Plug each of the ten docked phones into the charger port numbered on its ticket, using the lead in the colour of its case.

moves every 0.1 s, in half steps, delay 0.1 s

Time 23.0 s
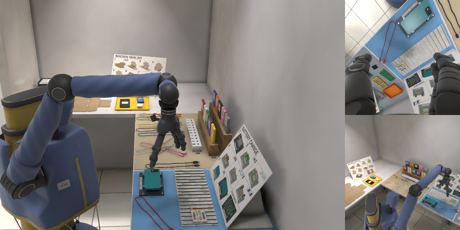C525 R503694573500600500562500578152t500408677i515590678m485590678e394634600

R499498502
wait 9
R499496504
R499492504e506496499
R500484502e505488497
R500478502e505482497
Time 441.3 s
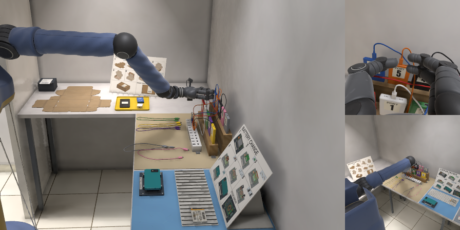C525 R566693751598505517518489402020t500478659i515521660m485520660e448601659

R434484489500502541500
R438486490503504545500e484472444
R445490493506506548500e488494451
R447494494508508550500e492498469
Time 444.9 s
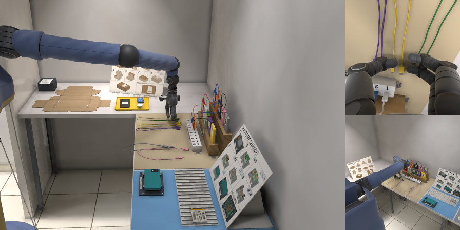C525 R508747771499600499477500597020t500478659i515521660m485520660e448622688

R516496515519558520500
R517496512522578532500
R512498507523590542500
R511498503519596551500
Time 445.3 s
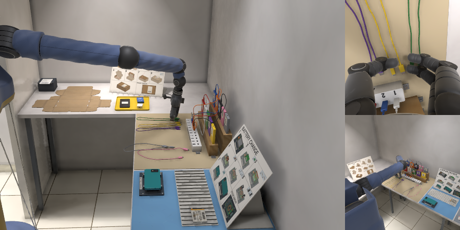C525 R510747775485598515524488596020t500478659i515521660m485520660e447624689

R508498500515590554500
R502502501509560539500e481556583
R499500504503528522500e477534598
R496500509501514512500
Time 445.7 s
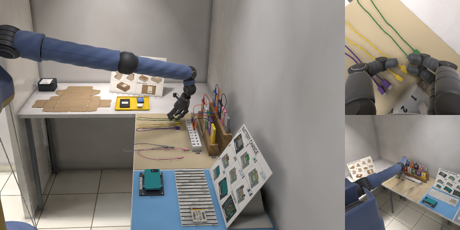C525 R513747776469588535571497570020t500478659i515521660m485520660e445633697

R500492510502512508500
R501488512501512506500
R499490506499512506500
hold
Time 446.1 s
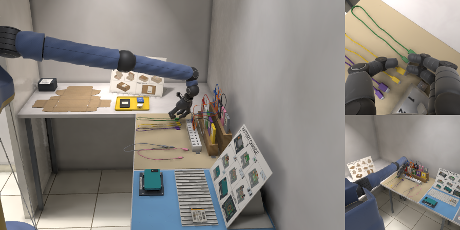C525 R516747780466585539579503562020t500478659i515521660m485520660e441636713

R490496494500502502500
hold
hold
R489498497
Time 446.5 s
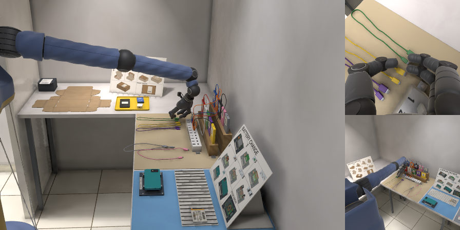C525 R516747780464584540580505560020t500478659i515521660m485520660e440636716

R485508497501500498500
R485518496
R486520495
R489516497
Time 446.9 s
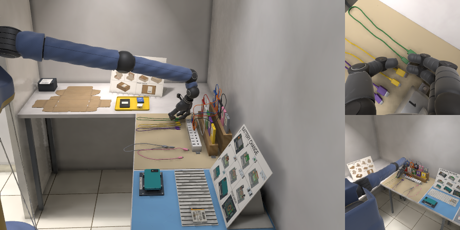C525 R515750780465585540580504560020t500478659i515521660m485520660e440638716

R489512497
R489508497
R490502494500502498500
Rm500501501
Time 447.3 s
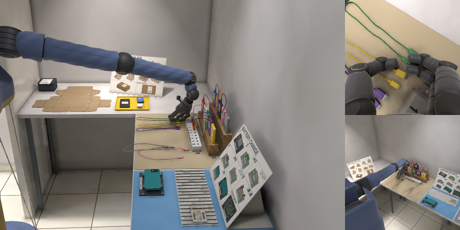C525 R515753781465585540579504561019t500478659i515521660m485519659e439640717

hold
Rm500502502
hold
Rm500503503
R490494494500500500500
R490496494
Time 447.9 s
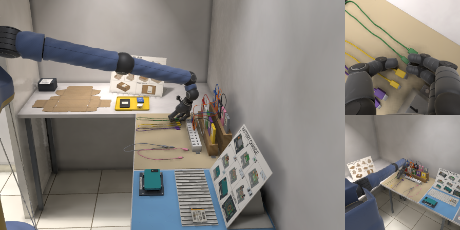C525 R515753780466585540580504560019t500478659i515521660m485519659e439641717

R488498493m500503503
R481498480
R476498471m500503503
R480498476
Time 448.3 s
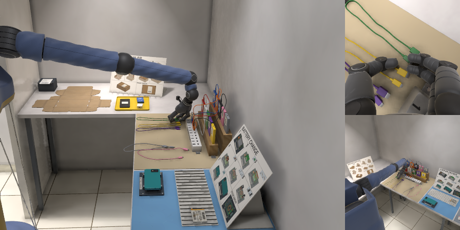C525 R515753778466585540579504561020t500478659i515521660m485521660e439640716

hold
R486500495
Rm500500503
hold
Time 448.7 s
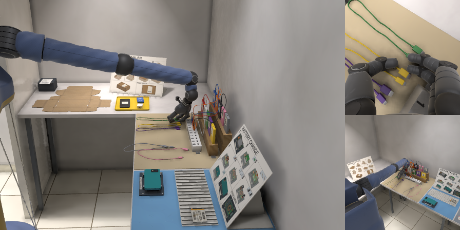C525 R514753777466585540579503561021t500478659i515521660m485522660e439642716

R486496493502500500500
R484478494503494497500m500500502e509492477
R484464494506482492500e521474441
R485464489515454476500m500499499e527468415
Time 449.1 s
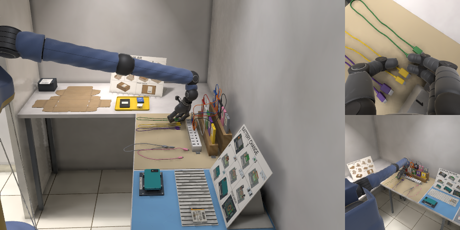C525 R514752777466585540578502562021t500478659i515521660m485522662e439641714

R482474486522430462500m500499498
R480486484520420456500
R480494486511418454500
R482500492492422450500
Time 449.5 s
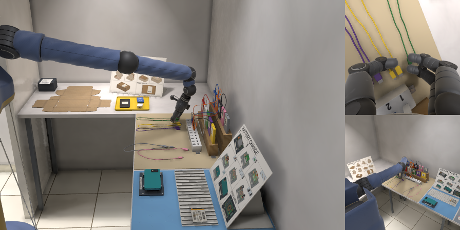C525 R513747774470589534532475592020t500478659i515521660m485521660e446631693

R484502494475432448500
R481506488462454454500
R481506482462478462500
R487502489476492479500
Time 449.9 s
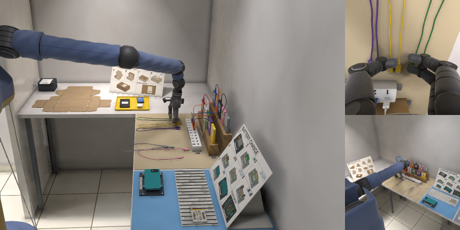C525 R510749772493599507482492598020t500478659i515521660m485521660e448623688

hold
hold
hold
hold
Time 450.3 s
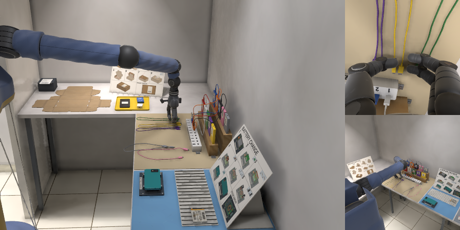C525 R510750771499600501480499598020t500478659i515521660m485521660e448623688

R495496497500500498500
hold
R498494499
hold
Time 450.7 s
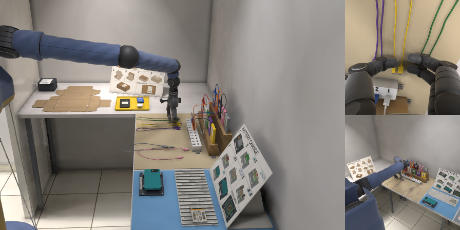C525 R509750771500600500480500598020t500478659i515521660m485521660e448623688

hold
hold
R494496493500502492500
R490498486499506480500
R487498481499506471500
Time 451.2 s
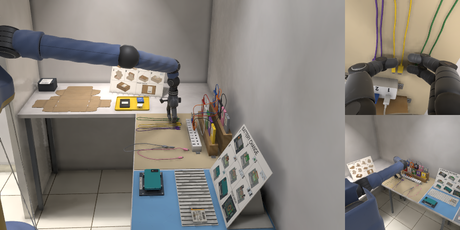C525 R509750770502600500481500598020t500478659i515521660m485521660e448622687

R485498481501506469500
R487498481502506467500
R488500482502506467500
R486500483501506469500
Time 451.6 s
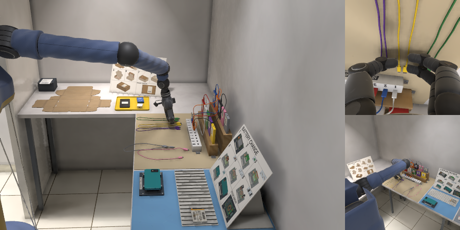C525 R508750766525597500486504599020t500478659i515521660m485521660e449616676

R488500482501506469500
R487500481503506470500
R486500477502506475500
R489504480502504483500
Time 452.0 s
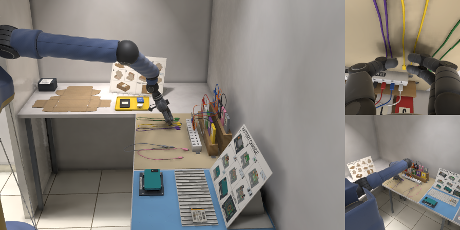C525 R506751763546589500492505600020t500478659i515521660m485521660e449613672

R493512489
R497516497
R498514499
hold
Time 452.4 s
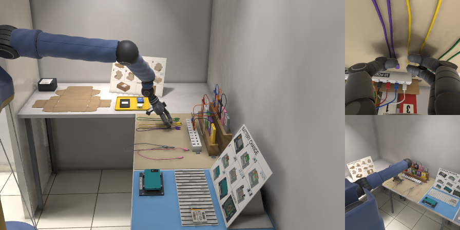C525 R505753761553585500494504600020t500478659i515520659m485521660e449614672

R495504495
R497502497498498499500i500502503
R497502497
hold
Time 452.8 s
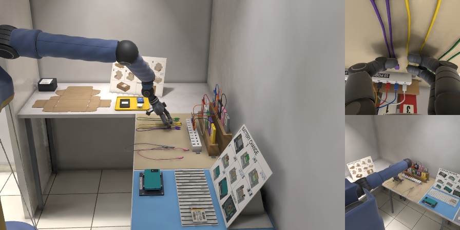C525 R505753761553585500494504600019t500478659i515519658m485521660e449614672

Ri500503504
R498496499500500500500
hold
R500500498
R503502489i500503503
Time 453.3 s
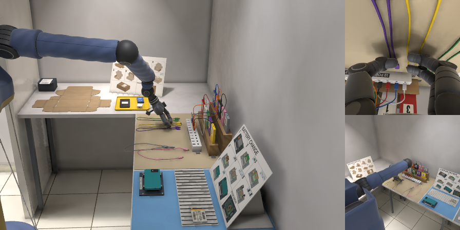C525 R505753760552585500494504600020t500478659i515520660m485521660e449613671

R511502477i500504503
R513502476
R507502486
hold
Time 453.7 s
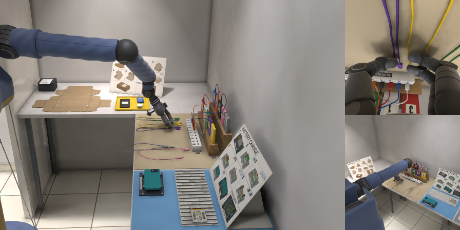C525 R507753758553585500494503600020t500478659i515521660m485521660e449612670

Ri500502503
hold
R500488500
R501466504499498502500
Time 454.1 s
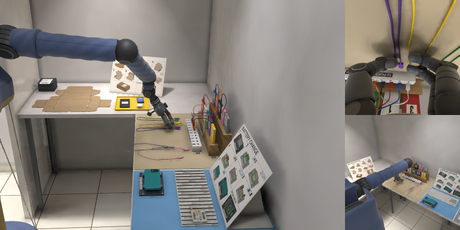C525 R507753757552585500494504600020t500478659i515521660m485521660e449612670

R506462517498498519500i500500501
R511476528498498542500i500498498
R515492537498498558500
R516500541499498556500i500498498
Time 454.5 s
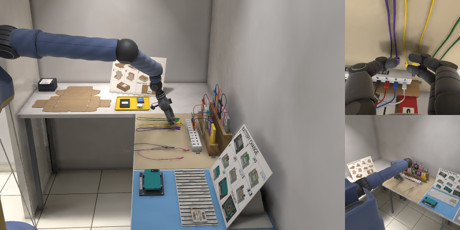C525 R509748762534594499491504600021t500478659i515522662m485521660e449611671

R514504542501498545500
R512506540501498537500
R504502526501498522500
hold
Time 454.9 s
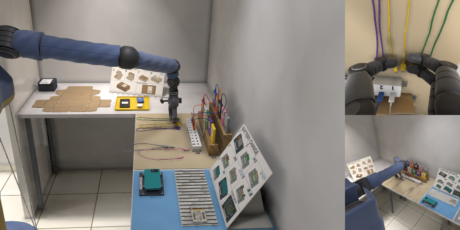C525 R512750771502600500489501599020t500478659i515521660m485521660e448624687

hold
hold
hold
hold
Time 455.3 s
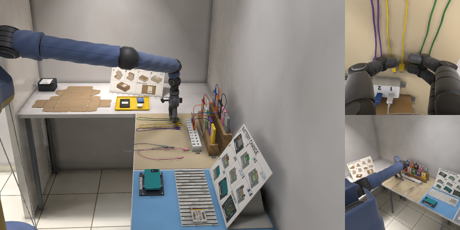C525 R511750771501600500489500599020t500478659i515521660m485521660e447625690

hold
R498498499
R498498499
hold
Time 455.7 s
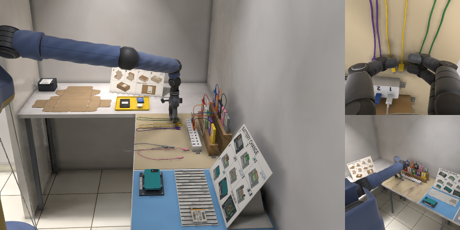C525 R512750771501600499489501599020t500478659i515521660m485521660e447625690

hold
Rt500503500i500497500m500497500
R505502497502502501500t500501499i500498499m500498499
R512508497507504502500t500502500i500497500m500497500
R510514498t500501499i500498499m500498499
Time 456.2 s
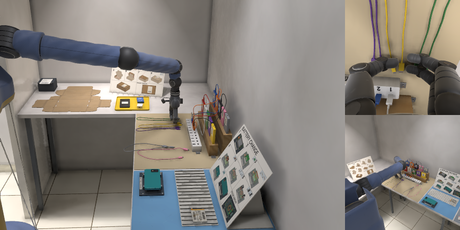C525 R513751771500600501490499599017t500480658i515519660m485519660e447626691

R502516500t500501500i500499500m500499500
R498514500t500501499i500498499m500498499
R498510499t500500501i500500501m500500501
R497504497
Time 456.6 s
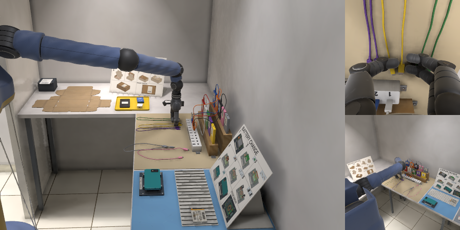C525 R514755772500600502490498600014t500481658i515517660m485517660e447628692

Rt500500501i500501500m500501501
R497502497
hold
Rm500501501
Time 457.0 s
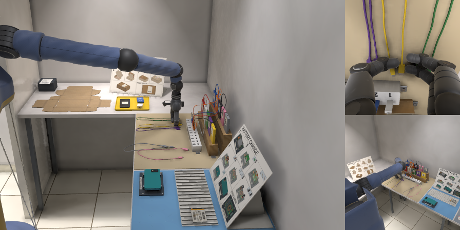C525 R514755772500600503490497600013t500481658i515518660m485517660e447628692

hold
Rt500503501i500497501m500498501
Rt500505500i500495500m500496500
R495498497i500495500m500496500
R496498499t500499500i500495500m500501500
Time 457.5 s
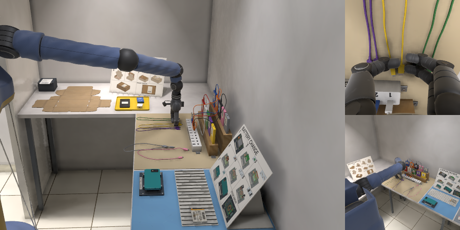C525 R514755771500600503490497600009t500484658i515516660m485515660e447628692

Ri500495500m500501500
Ri500495500
Ri500495500
Ri500495500
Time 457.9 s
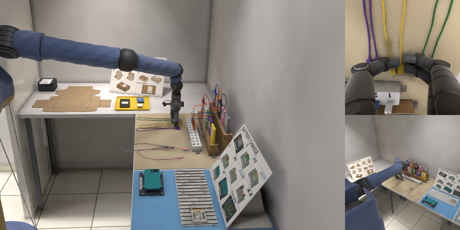C525 R514756772500600502490498600006t500484658i515509660m485515660e447628692

Ri500495500
Rt500501500i500500499m500499500
Rt500504499i500499498m500497499
Rt500506498i500498498m500495499
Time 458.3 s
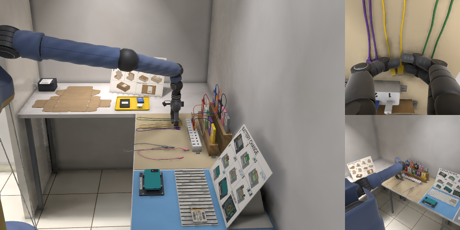C525 R514756772500600502490498600003t500484658i515505659m485515659e447628692

Ri500497498m500495498
Ri500498499m500497499
Rt500504499i500497500m500496499
Rt500504498i500497499
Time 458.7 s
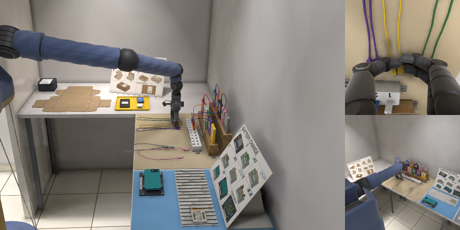C525 R514756772500600502490498599000t500487657i515504658m485513659e447628692

Rt500505498
Rt500503499i500498499
Rt500502499i500499500m500497499
R497494497
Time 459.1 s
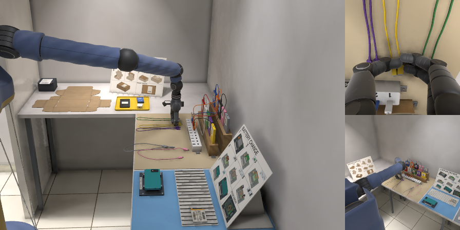C525 R514755772500600502490498600000t500487658i515503659m485513660e447628692

R497488497
R498478499
R498464499500498500500t500503499i500498499m500497499
R497454497500494500500t500504498m500496499
